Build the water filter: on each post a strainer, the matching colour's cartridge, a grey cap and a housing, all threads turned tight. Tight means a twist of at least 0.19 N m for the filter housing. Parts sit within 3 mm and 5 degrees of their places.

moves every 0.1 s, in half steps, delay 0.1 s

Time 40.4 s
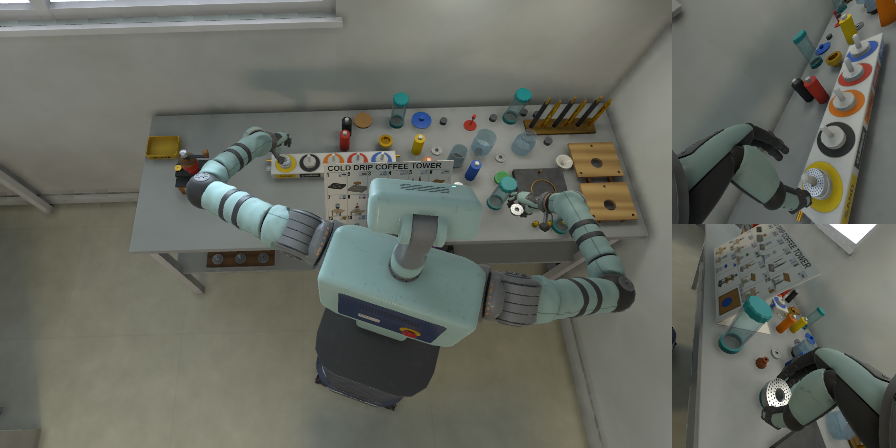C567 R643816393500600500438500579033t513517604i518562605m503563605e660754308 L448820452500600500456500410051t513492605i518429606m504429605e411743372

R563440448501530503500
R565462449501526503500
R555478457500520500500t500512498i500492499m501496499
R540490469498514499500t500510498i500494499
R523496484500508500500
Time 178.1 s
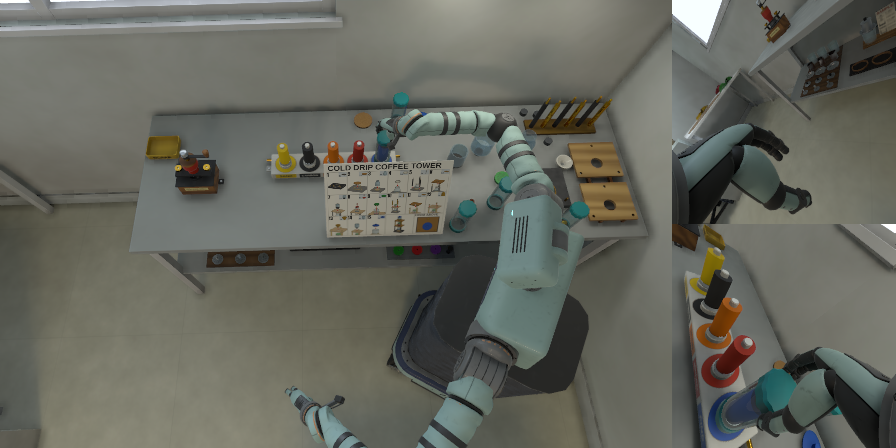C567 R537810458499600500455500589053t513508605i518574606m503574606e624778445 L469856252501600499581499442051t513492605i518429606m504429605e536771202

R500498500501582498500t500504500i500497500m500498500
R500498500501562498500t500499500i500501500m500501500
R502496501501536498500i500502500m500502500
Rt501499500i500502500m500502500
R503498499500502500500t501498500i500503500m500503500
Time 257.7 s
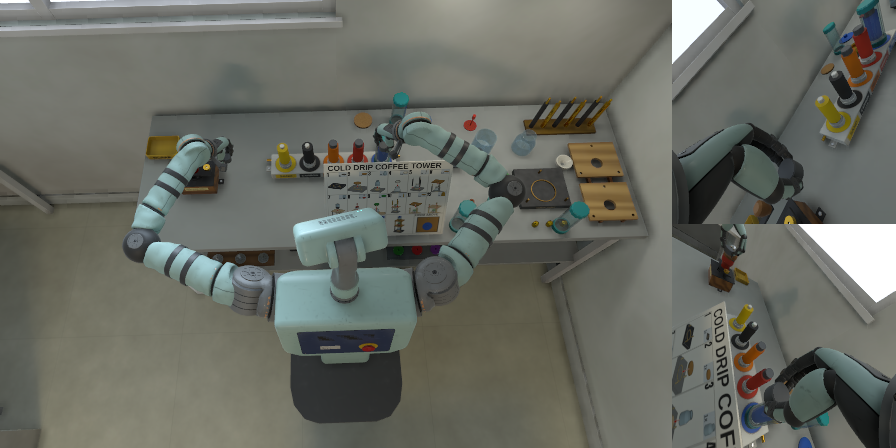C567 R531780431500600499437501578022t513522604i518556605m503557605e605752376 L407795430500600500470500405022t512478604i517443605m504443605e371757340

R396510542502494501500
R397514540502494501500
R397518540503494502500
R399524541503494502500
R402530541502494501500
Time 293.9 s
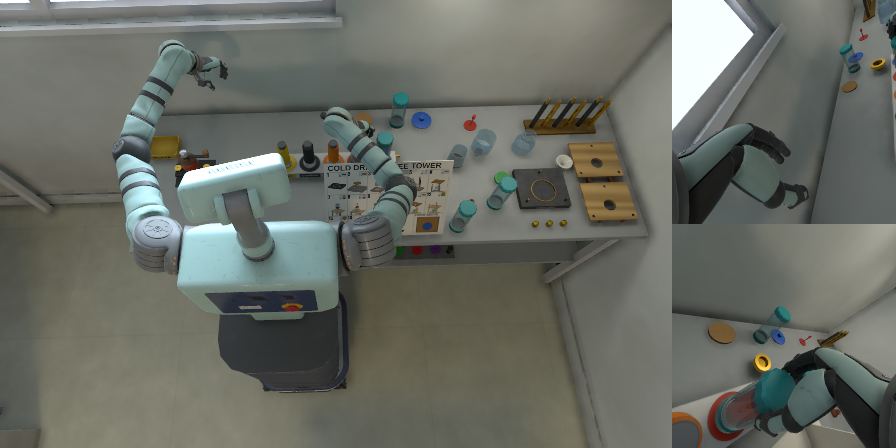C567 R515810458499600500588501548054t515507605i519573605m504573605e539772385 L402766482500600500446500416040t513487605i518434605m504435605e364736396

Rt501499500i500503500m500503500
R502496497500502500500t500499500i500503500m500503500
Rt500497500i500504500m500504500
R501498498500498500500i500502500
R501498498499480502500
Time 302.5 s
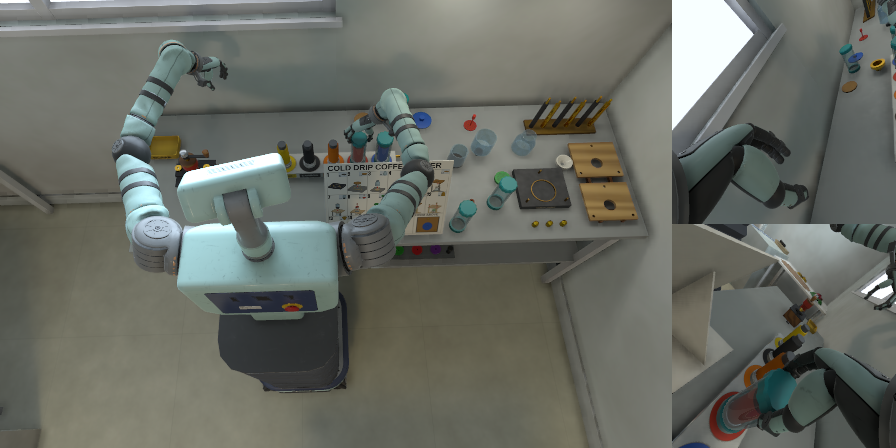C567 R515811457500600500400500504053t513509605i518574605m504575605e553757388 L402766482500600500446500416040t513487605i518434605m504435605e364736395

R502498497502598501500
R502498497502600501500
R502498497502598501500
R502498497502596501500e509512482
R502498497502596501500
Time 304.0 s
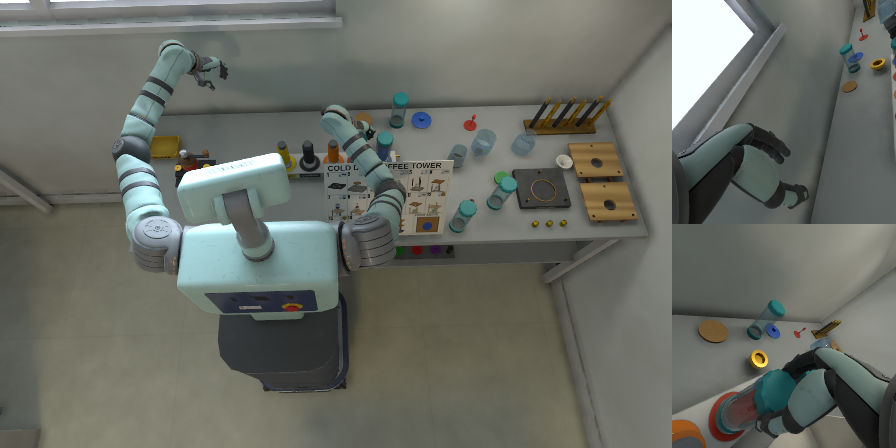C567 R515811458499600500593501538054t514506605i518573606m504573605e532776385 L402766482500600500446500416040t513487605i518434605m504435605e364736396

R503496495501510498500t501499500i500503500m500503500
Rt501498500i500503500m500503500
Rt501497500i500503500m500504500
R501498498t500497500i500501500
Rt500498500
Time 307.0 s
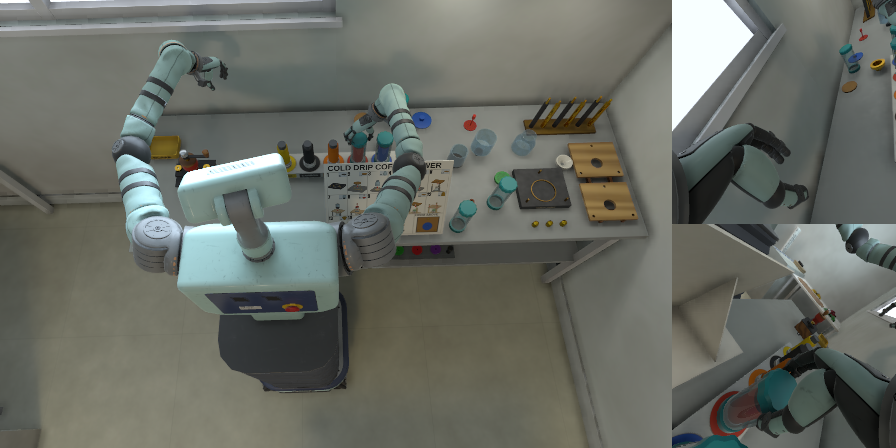C567 R516811457500600500402500480056t513508605i518577605m504576605e545754394 L403766481500600500446500416040t513487605i518434605m504435605e364736395

R502496497500526500500t501514499i500489500m500494500
R502498497500552500500t501514499i499488500m500493500
R502498497500574500500
R502498497500592500500t501514498
R502498497500598500500
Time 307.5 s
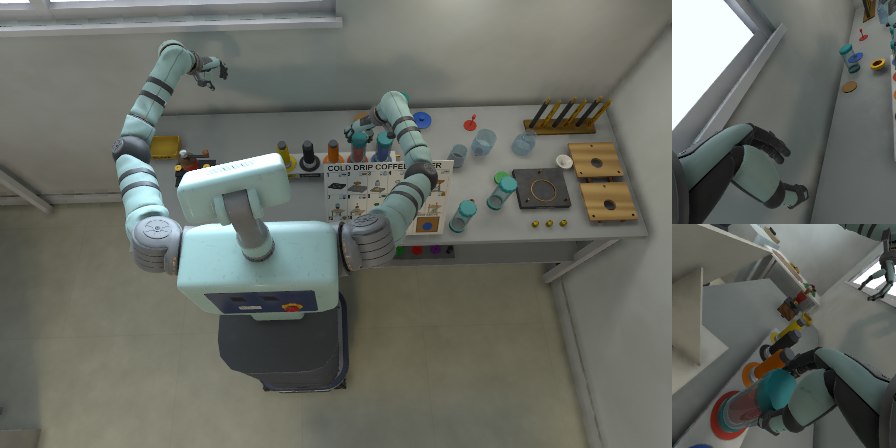C567 R516811457500600500401501516053t513510605i518575605m504576605e555757386 L402766481500600500446500416040t513487605i518434605m504435605e364736395

R502498497502598501500
R502498497502600501500e532498469
R499498497502600501500
R499498497502598501500
R501498498500598500500
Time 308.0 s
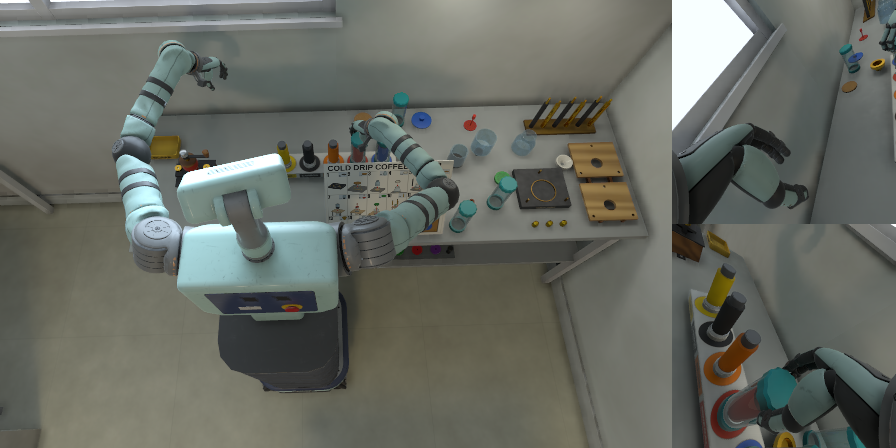C567 R515811457500600499454501589053t514510605i518575605m503576605e567758375 L402766481500600500446500416040t513487605i518434605m504435605e364736396

R501498498500600500500
R503498499501600498500t498513498i499487499
R503498499501600498500
R503498499501598498500
R503498499501598498500t497516498i499490500
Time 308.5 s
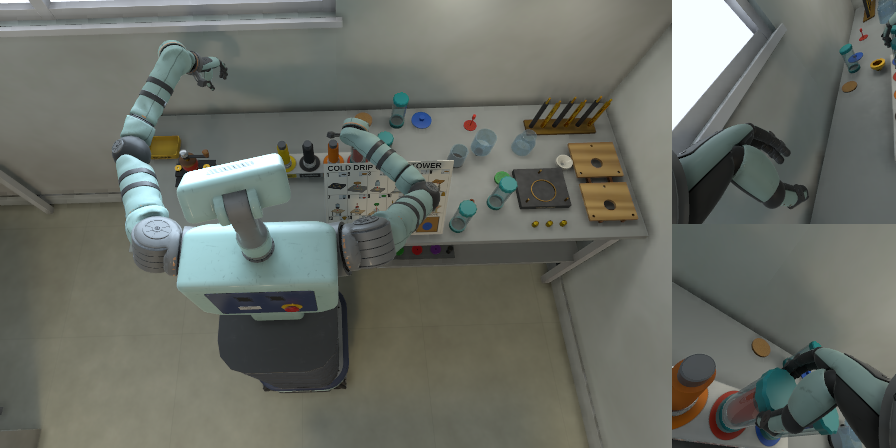C567 R515811457499600500546500589053t515509604i519574605m504574605e554769379 L402766482500600500446500416040t513487605i518434605m504435605e364736396

R504496498500596500500t498512499i499493500m500497499
R504496498499580497500t500505500i500498500m500499500
R502498497499562497500t501500500i500501500m500501500
R503496495501534498500t501500500i500502500m500502500
R503496495501510498500t501499500i500503500m500503500
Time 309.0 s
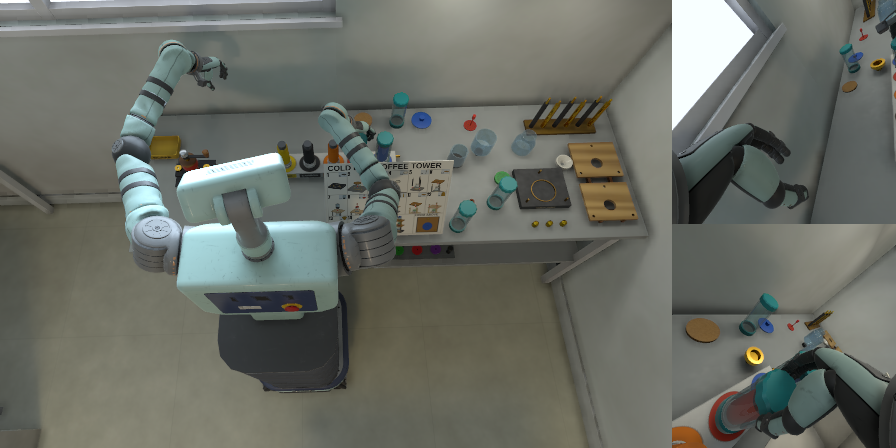C567 R515811458499600500596501528055t514506604i519573605m504574605e528776385 L402766482500600500446500416040t513487605i518434605m504435605e364736395

Rt501498500i500503500m500503500
R502498497500500500500t500494500i500505500m500506500
R501498498500498500500t499494500i499503500m500503500
R501496498499478502500m500501500e532492502
R501496498499452502500t498499500
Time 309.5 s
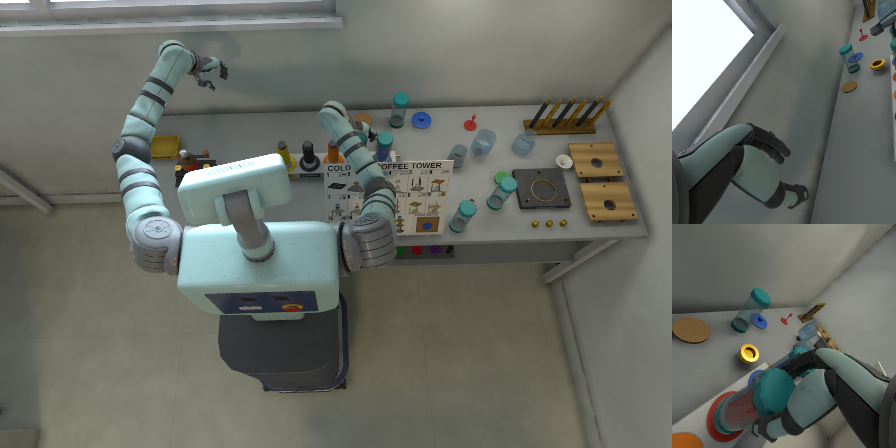C567 R515811457500600500597500524064t515502604i519578605m504579605e527776386 L403766481500600500446500416040t513487605i518434605m504435605e364736395

R502496497499428504500
R503496495498408506500t499501500
R503496495498398503500
R501496496499396502500
R501496496499396502500e577454477
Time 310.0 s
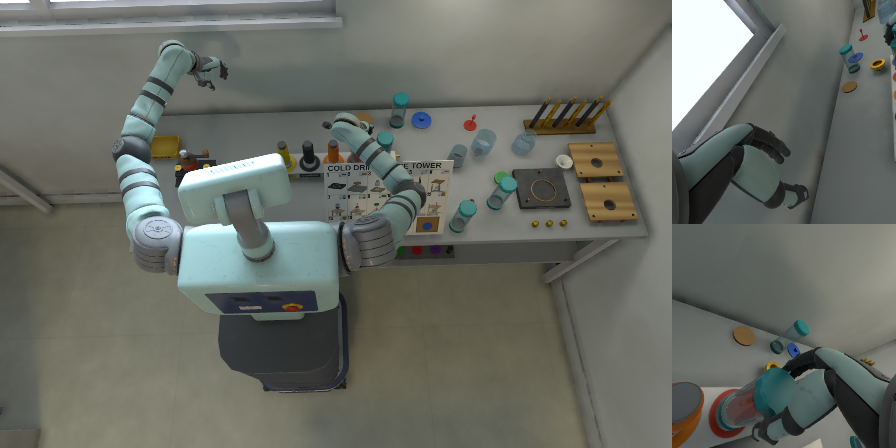C567 R515811457499600497557503582067t513500604i518579605m504579605e550771380 L403766481500600500446500416040t513487605i518434605m504435605e364736396

R501496496499396502500
R501496498501394503500
R503496499501394503500
R503494499501396503500
R503492499501398503500
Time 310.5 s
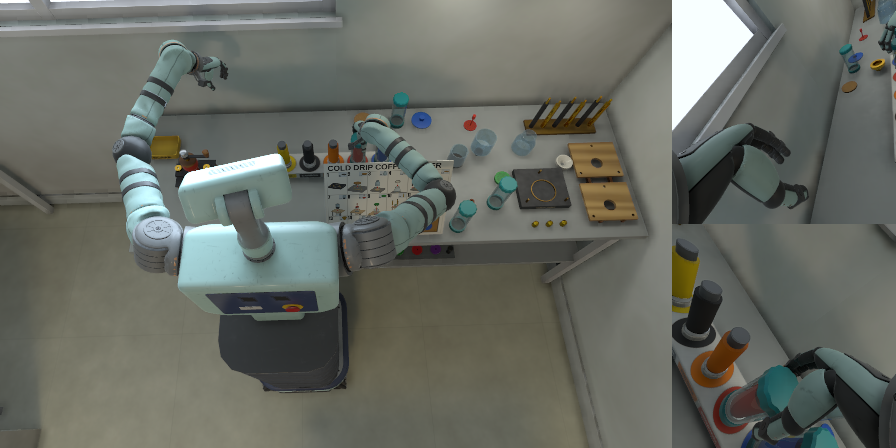C567 R515812457502600496471504596067t513500604i518579605m504579605e565759376 L403766481500600500446500416040t513487605i518434605m504435605e364736396

R503494499502398504500
R500494500502398504500t500502500i500498500m500498500
R498494499502410504500t500505500m500499500
R498494496501428506500t500505500m501500500
R498496496502456504500t500505500m500501500
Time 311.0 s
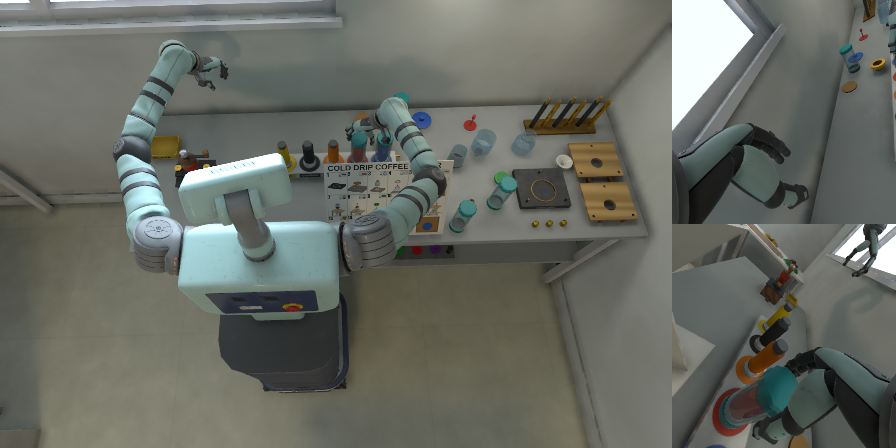C567 R516811457501600499403501523065t513502604i518579605m503579605e557757385 L403766482500600500446500416040t513487605i518434605m504435605e364736396

R499496497t500505500
Rt500501500i500497500m500499500
Rt500505500i500494501m500497500
Rt500510500i500490501m500495500
Rt500515499i499488501m500494500
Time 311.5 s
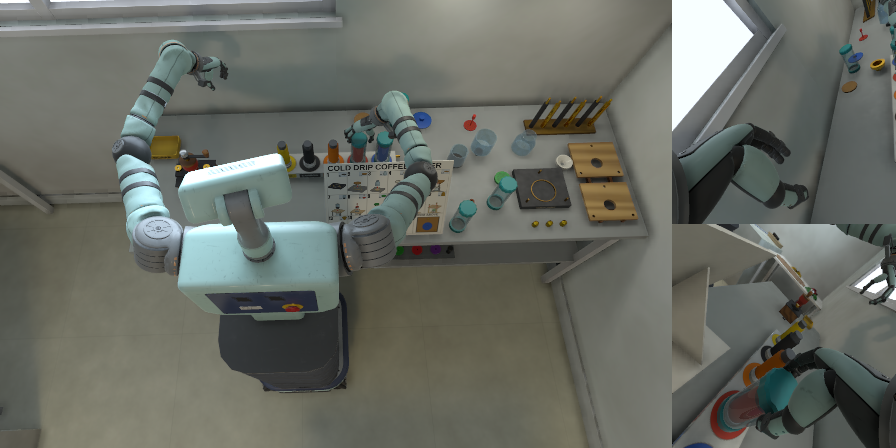C567 R516811457499600500400499504058t513507604i518577605m504579605e553757388 L403766481500600500446500416040t513487605i518434605m504435605e364736395

R501498498498506499500t501519497i499485499m500493499
R502498497500524500500t502531493i499477498m500489499
R501498496500546500500t502531492i499476497
R502498497500568500500t503533490i499474496m500486498
R502498497500584500500
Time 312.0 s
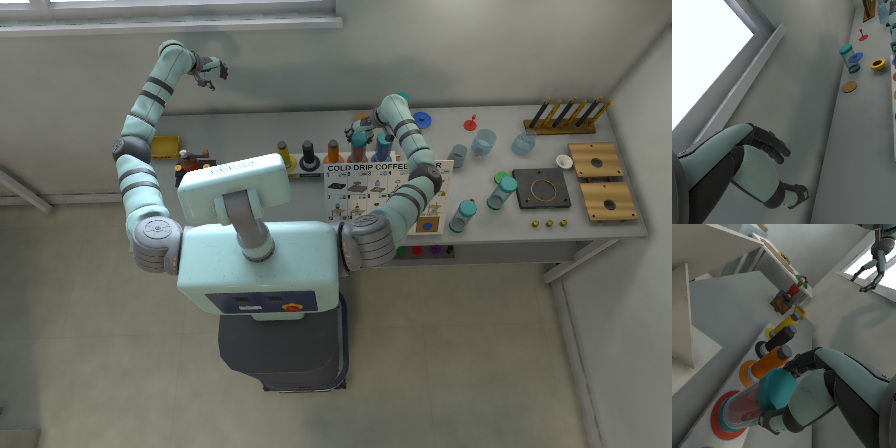C567 R516811457500600500403500523052t513511605i518575605m503576605e557758385 L403766481500600500446500416040t513487605i518434605m504435605e364736396

R501498498501588498500
R501498498500588500500
R499498497500588500500e512506482
R499498497500588500500
R501498498502590501500
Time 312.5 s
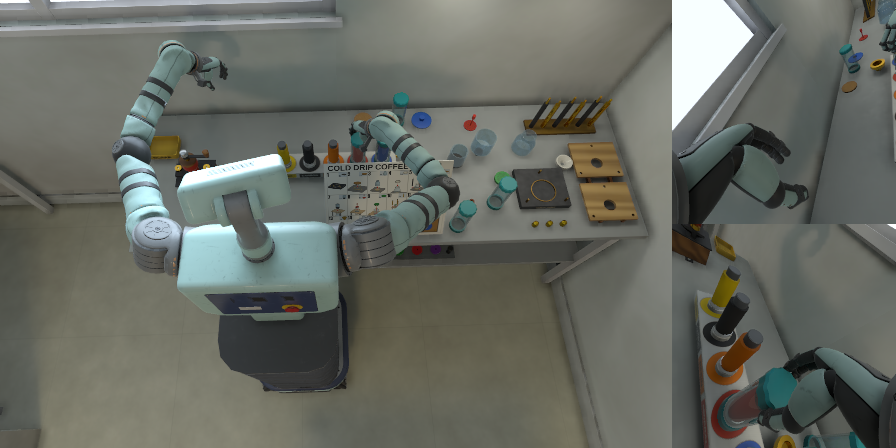C567 R515811457500600499450501587051t514511604i519575605m503575605e567757376 L402766481500600500446500416040t513487605i518434605m504435605e364736396

R501498498503586499500
R503498499501572498500
R503498499500558500500
R506498499500548500500
R506498499500540500500
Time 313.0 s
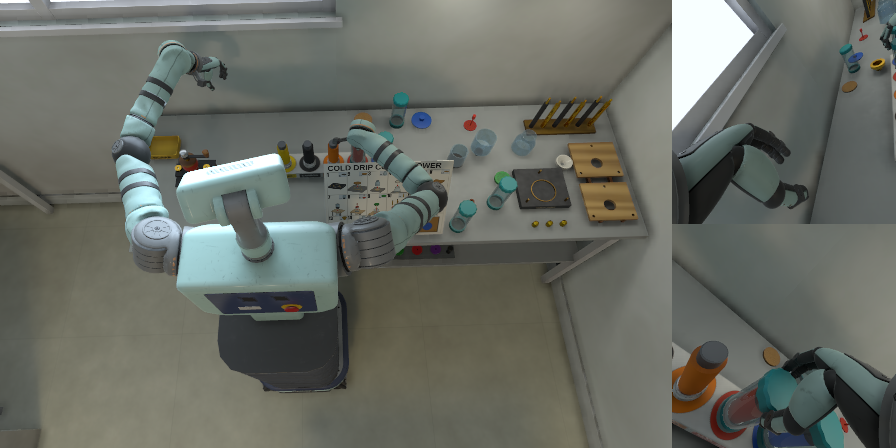C567 R514811457500600500519500598051t510511604i521574605m504575605e560765377 L402766481500600500446500416040t513487605i518434605m504435605e364736396

R507496497501528498500
R508496498501518498500t510534491m500488499
R502498497500498500500
Rt513534491i494477497
Rt514534490
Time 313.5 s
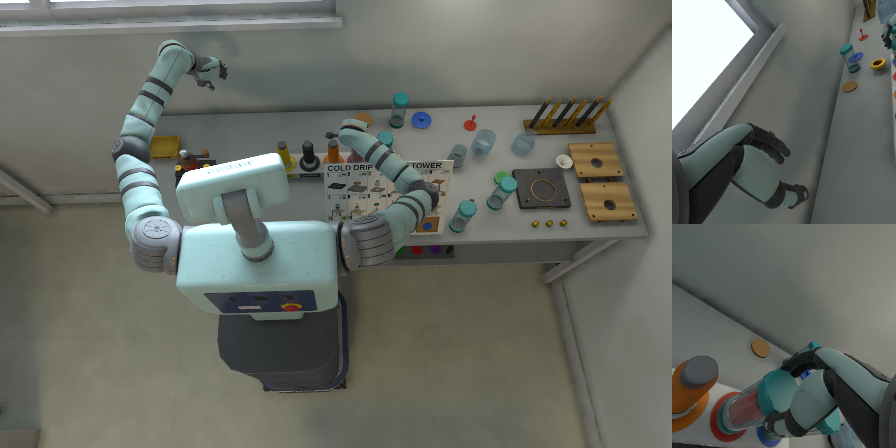C567 R514811457500600501536499593051t507511604i522573605m504575605e556768378 L402766482500600500446500416040t513487605i518434605m504435605e364736395

R504498498499502502500
hold
Rt511527495i497482498m499491499
R504496498t504509500i498494500m500497500
Rt500499500i500501500m500501500
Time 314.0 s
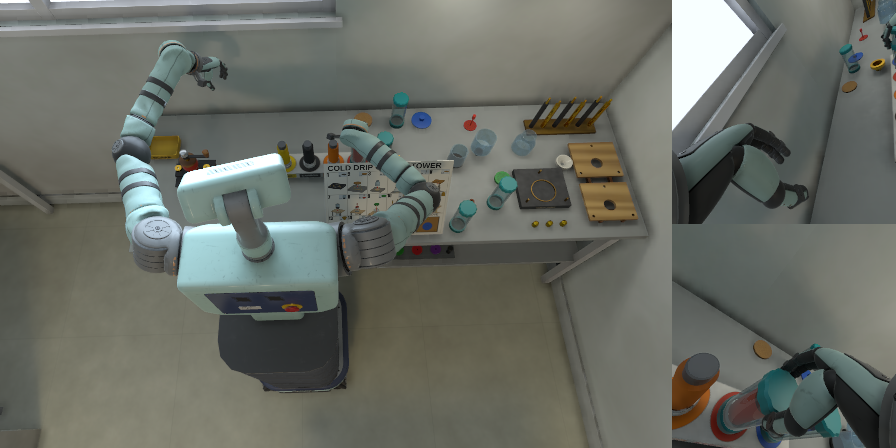C567 R514811457499600501535499594051t508510604i522573605m504575605e557768378 L402766481500600500446500416040t513487605i518434605m504435605e364736396

R502496497t500499500
Rt500499500i499502500m500502500
Rt500499500i499502500m500503500
Rt501495499i499505500m500506500
Rt503488500i498511500m500509500
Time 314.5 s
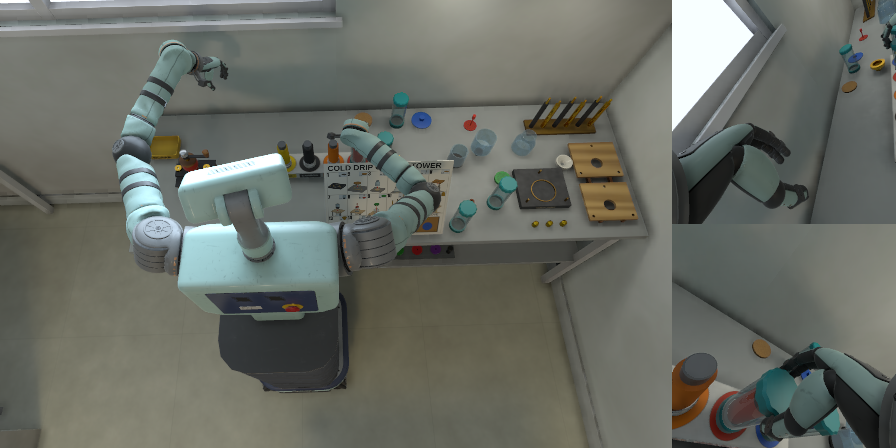C567 R514811457499600501536500593058t508507604i521577605m504578605e556768378 L403766481500600500446500416040t513487605i518434605m504435605e364736396

R499494497t504491500i497508500m499506500
R499476497i497501500m499502500
R504460498t502497500i498499500m499501500
R522454500i499499500m500499500
R546452504m500498500
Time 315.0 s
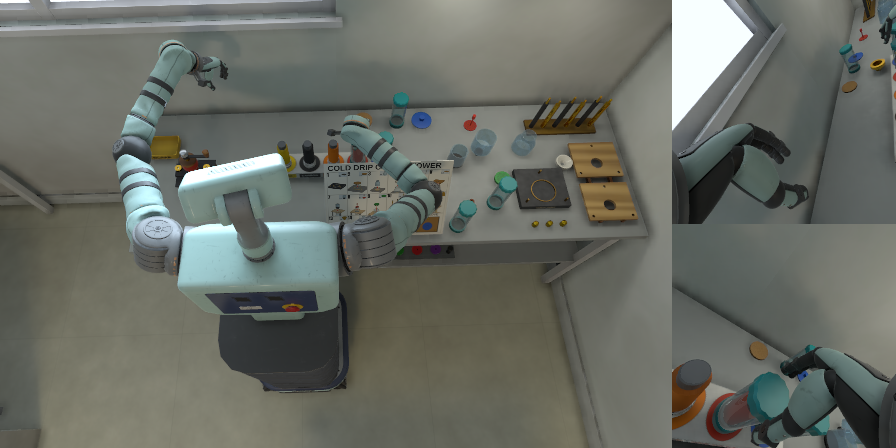C567 R515807457499600501536500593073t512497604i518582607m503585605e557766379 L403766482500600500446500416040t513487605i518434605m504435605e364736396

R578460506i500502499
R605470504m500499500
R615478499
R618484496
R617488493
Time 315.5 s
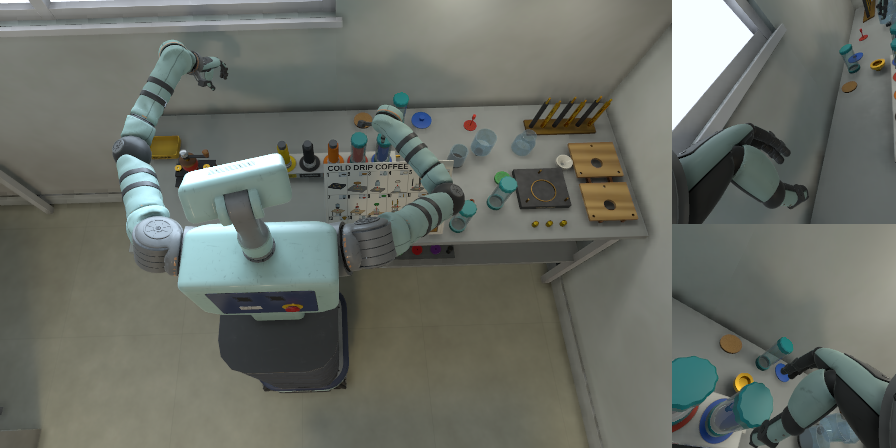C567 R541798458499600500536500593073t512495604i517580607m503583605e569758372 L403766481500600500446500416040t513487605i518434605m504435605e364736396

R614490486
R613492481501502498500
R614494476501506498500
R612496471500514500500e527470465
R610498467500520500500
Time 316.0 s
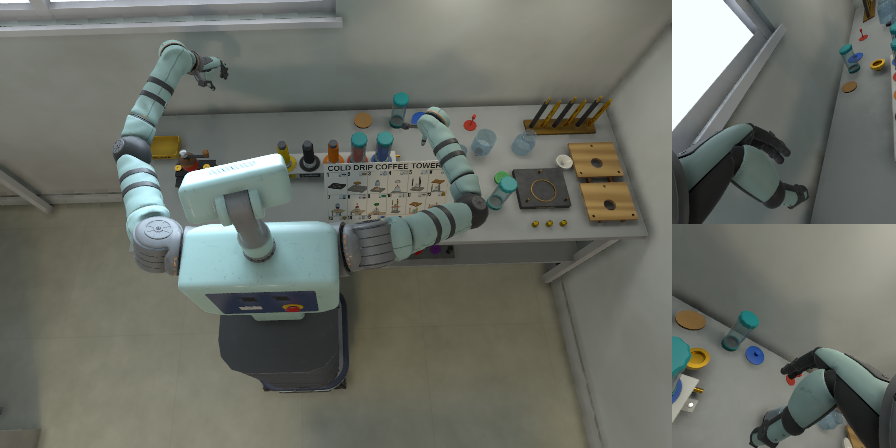C567 R573796454499600501539500592073t512495604i517580607m503583605e581750360 L403766481500600500446500416040t513487605i518434605m504435605e364736396

R609498461498522499500
R608498456498524499500
R604500451501524498500
R602504447501524498500
R601506442498524499500
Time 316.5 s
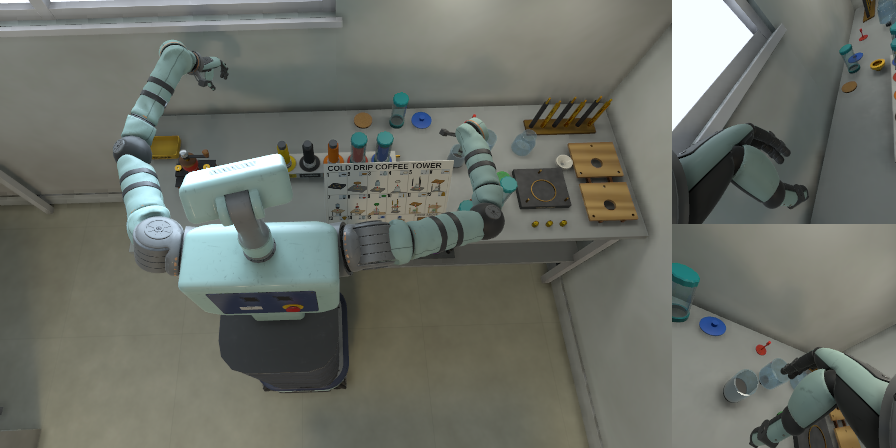C567 R601797444499600501556500583073t512495604i517580607m503583605e586743350 L403766481500600500446500416040t513487605i518434605m504435605e364736396

R598508438498524499500
R595512435499524497500
R589520434499522497500
R578526436498520499500
R563530443500518500500
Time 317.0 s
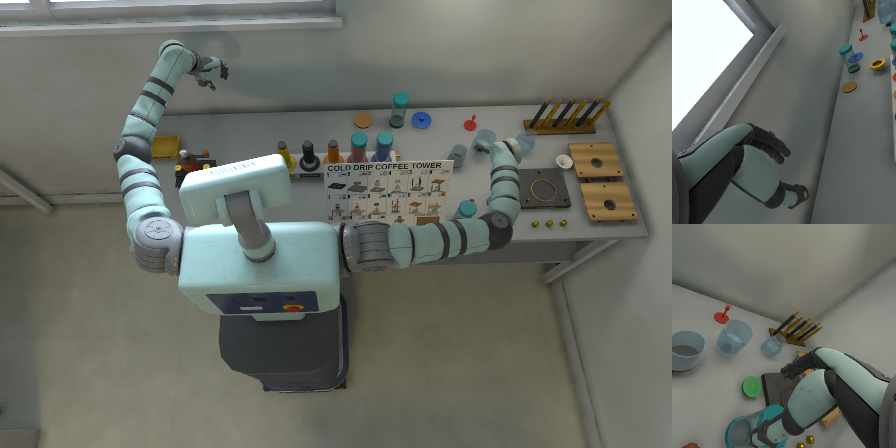C567 R629801427499600500573500568073t512495604i517580607m503583605e589739342 L403766481500600500446500416040t513487605i518434605m504435605e364736396

R541536460500512500500
R523536477499506497500
R508520491
hold
R497496498500500500500
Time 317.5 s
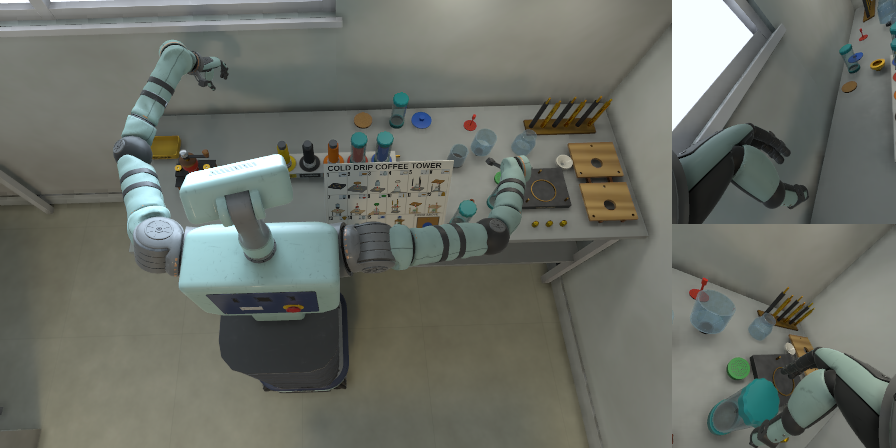C567 R640811418500600500579500561073t512495604i517580607m503583605e588744340 L403766481500600500446500416040t513487605i518434605m504435605e364736396

hold
hold
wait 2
R497494498
R495494497
hold
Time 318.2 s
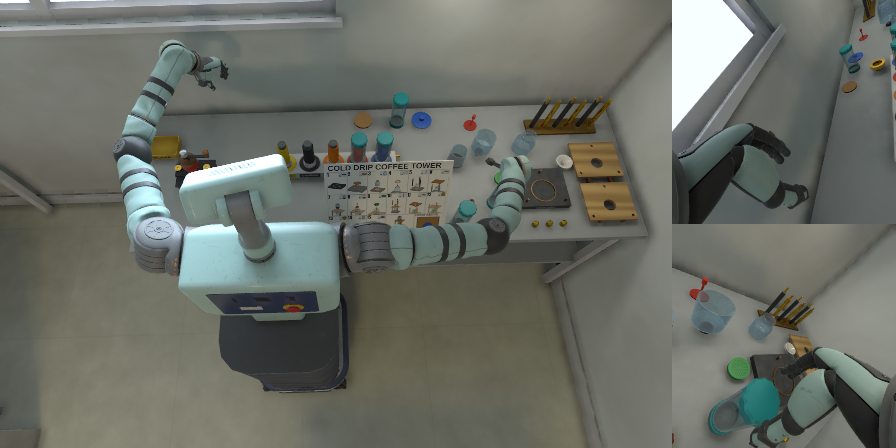C567 R640810418500600500579500561073t512495604i517580607m503583605e588744340 L403766481500600500446500416040t513487605i518434605m504435605e364736396

hold
hold
R497514501
R494530501t501504501i500505499m500498500
R496532499i500503499m500497500
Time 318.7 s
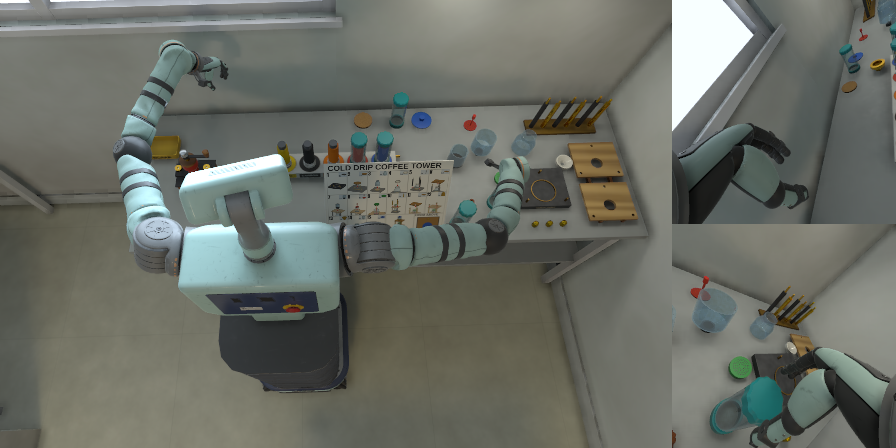C567 R639813418499600500579500561073t512495604i517580607m503583605e588745341 L403766481500600500446500416040t513487605i518434605m504435605e364736396

R497528498t501506500i500500498m500494499
R497518498t500510500i500493499m500490500
R499506497t500510500i500491499m500488500
Rt500504500i500489500m500495501
Rt500498500i500495500m500501500
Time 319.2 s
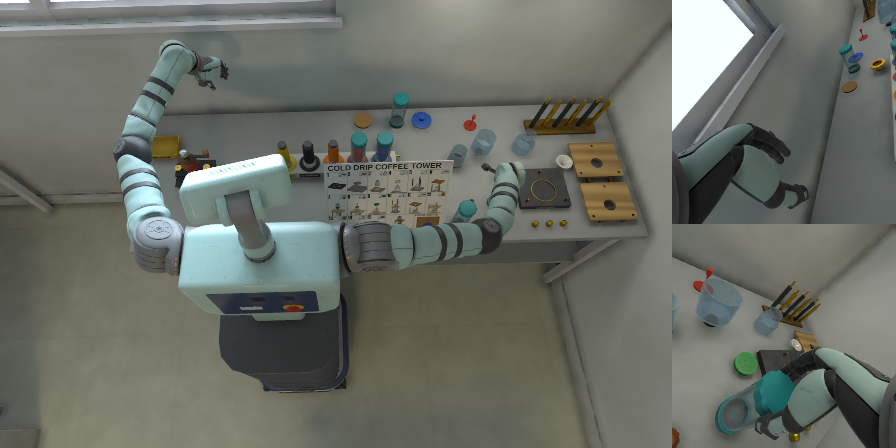C567 R639819418500600500579500561056t513505605i517576605m503573605e586750343 L403766481500600500446500416040t513487605i518434605m504435605e364736396

Rt500502500i500499500m500499500
Rt500510500i500497500m500497499
Rt501516499i500494500m500494499
R497494498t501516499i500492500
R497480498t501516498i500490499m500494499
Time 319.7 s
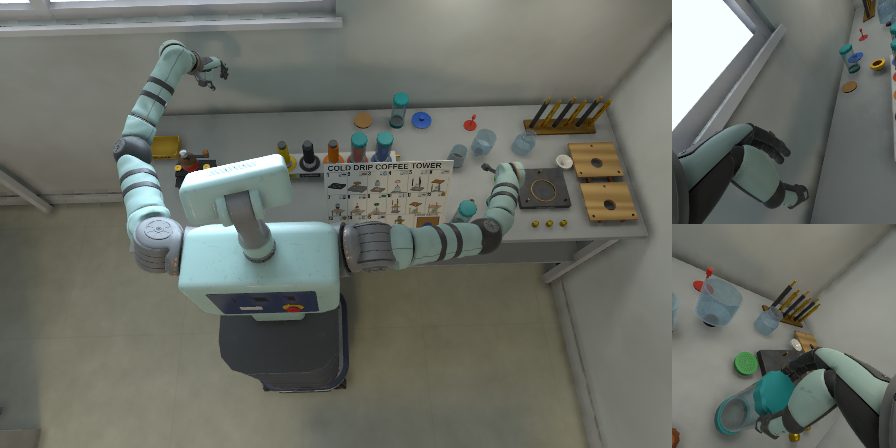C567 R639819418500600500579500561053t513506605i518573605m503572605e586750343 L403766481500600500446500416040t513487605i518434605m504435605e364736396

R497462498m500493499
R496442499500490500500
R491422503500478500500t500516499
R475400512500470500500
R459386523500464500500
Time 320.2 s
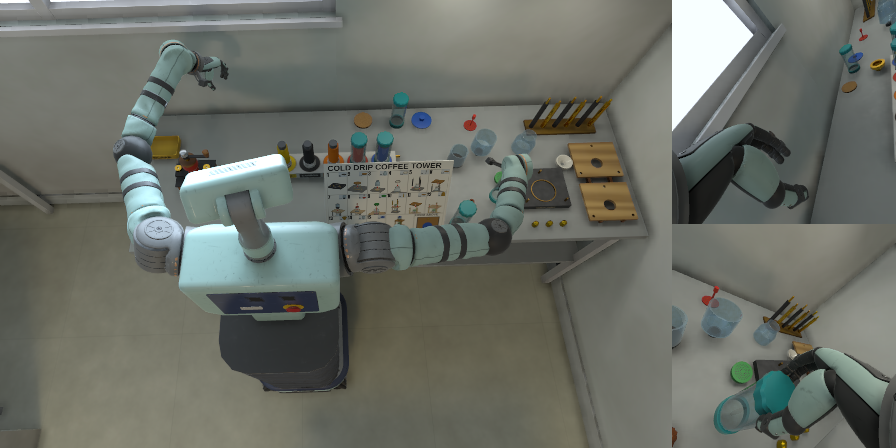C567 R638808419500600500574500567053t513507604i518572605m503572605e589742339 L403766481500600500446500416040t513487605i518434605m504435605e364736396

R444390535500462500500
R428402544500460500500
R414416551502460501500
R404426555502462501500
R398438553501462503500
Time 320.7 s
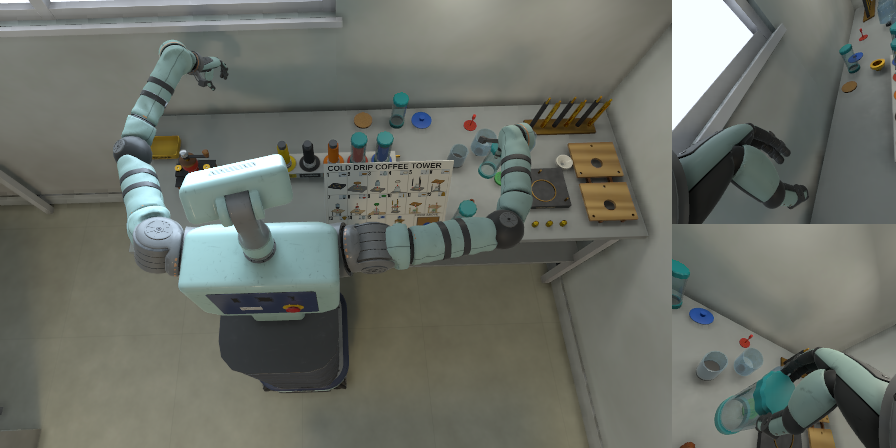C567 R619780431501600500543500590053t513506605i518572605m503572605e590728338 L403766481500600500446500416040t513487605i518434605m504435605e364736396

R394448552501460503500
R389456549500460500500
R384464546500460500500
R381470544502460501500
R378474540502462501500
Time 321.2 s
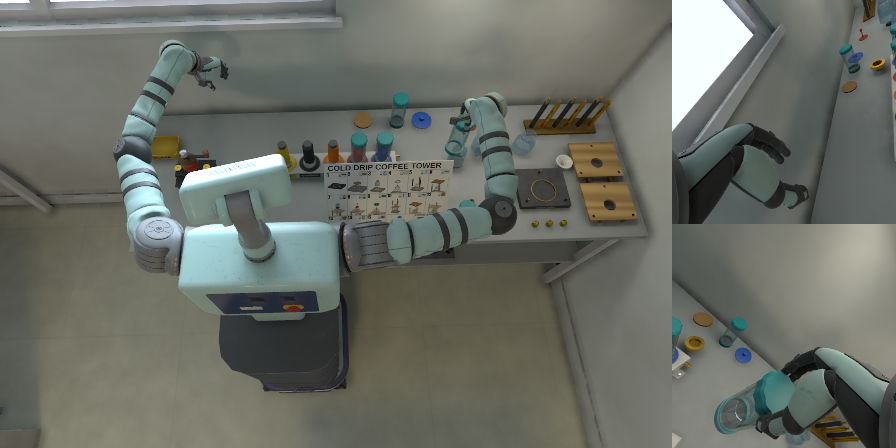C567 R589768445501600499506501600053t513506605i518572605m503572605e589729348 L403766481500600500446500416040t513487605i518434605m504435605e364736396

R376478536501462503500
R375484530501462503500
R375488526502462501500
R374490520500460500500
R375492516500460500500
